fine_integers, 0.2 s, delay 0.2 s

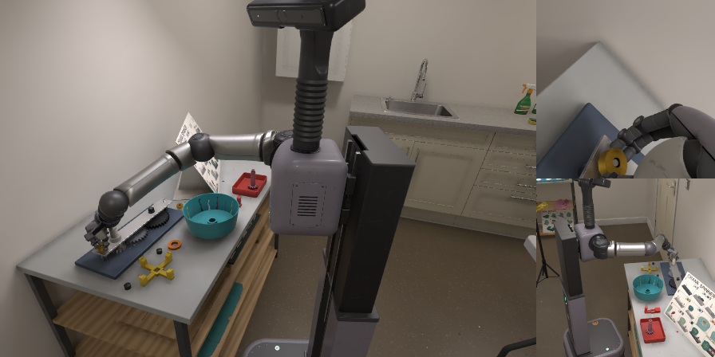R 629 -56 73, 0 0 -100, 89 -45 0, 18, tips 10 24 104, 19 54 105, 5 54 105, -8 34 48. Base. Camera 136 623 688, 0 -88 -47, -100 -1 3
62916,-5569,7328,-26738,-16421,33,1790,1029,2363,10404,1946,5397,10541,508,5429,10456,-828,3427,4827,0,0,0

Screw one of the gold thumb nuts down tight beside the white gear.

62820,-5553,7323,-28994,-12157,10,2253,1121,2056,10406,1987,5731,10579,468,5712,10530,-827,3396,4959,-21,-3,1
